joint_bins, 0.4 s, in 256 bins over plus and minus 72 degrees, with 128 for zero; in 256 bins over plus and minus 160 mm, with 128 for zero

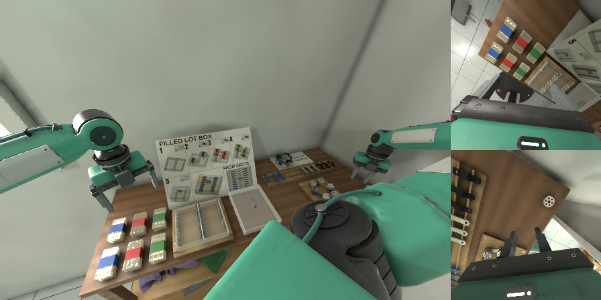R joints 52 127 -99 82 123 -58 22, 48 -857 76, 0 1 -100, -98 -18 0, 39. L joints 99 11 -84 98 99 -96 88, 497 -64 235, 0 0 -100, 0 -100 0, 110. Torso joints 540. Base. Camera 116 -64 588, 59 -56 -58, -69 -73 0

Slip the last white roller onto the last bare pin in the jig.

120 124 119 119 132 144 176 90 128 128 128 128 128 128 128 255 128 128 128 128
